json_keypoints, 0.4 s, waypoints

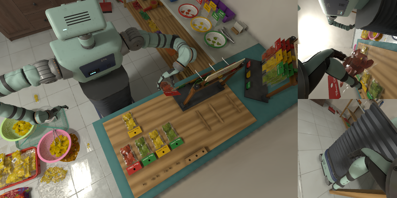R 63 -379 696, 1 0 -100, -50 87 -1, 81, tips 13 -10 103, 18 89 104, 3 90 105. L 383 273 1020, 49 -28 -83, 29 95 -15, 77, tips 13 7 104, 18 -84 105, 3 -82 106. Base. Camera 663 -43 1749, -33 24 -91, 51 86 4
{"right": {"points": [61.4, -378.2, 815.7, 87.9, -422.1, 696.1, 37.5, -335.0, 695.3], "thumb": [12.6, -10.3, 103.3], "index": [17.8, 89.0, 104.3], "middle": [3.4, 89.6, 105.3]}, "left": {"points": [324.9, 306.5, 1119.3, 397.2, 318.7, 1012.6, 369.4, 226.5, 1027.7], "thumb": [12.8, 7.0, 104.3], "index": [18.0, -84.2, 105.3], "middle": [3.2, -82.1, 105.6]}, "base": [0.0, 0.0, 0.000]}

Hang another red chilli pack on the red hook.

{"right": {"points": [61.5, -378.2, 815.7, 88.0, -422.0, 696.1, 37.6, -335.0, 695.3]}, "left": {"points": [254.9, 445.2, 1114.4, 355.3, 449.6, 1036.9, 330.6, 371.2, 1044.4], "thumb": [13.0, 1.0, 105.6], "index": [17.7, -80.6, 106.1], "middle": [3.2, -80.8, 105.7]}, "base": [-0.1, 0.0, 0.000]}
